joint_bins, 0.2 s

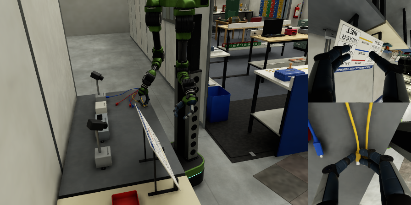R joints -47 -28 107 -34 -53 -117, 278 -74 23, 1 4 -100, -100 0 -1, 7, tips 0 -17 146, 12 7 144, -12 5 141. L joints 62 -18 119 -8 -37 -106, 345 588 231, 76 31 -57, -37 93 0, 44, tips 0 31 145, 12 -30 146, -12 -30 147. Torso joints 816. Base. Camera 1042 1612 899, -41 -81 -42, -88 47 -3

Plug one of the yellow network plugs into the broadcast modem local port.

128 128 128 128 128 128 24 128 128 128 128 127 128 128 128 128 128 128 128 128 128 128 89 128 128 128 128 128 128 128 128 128 128 128 128 128
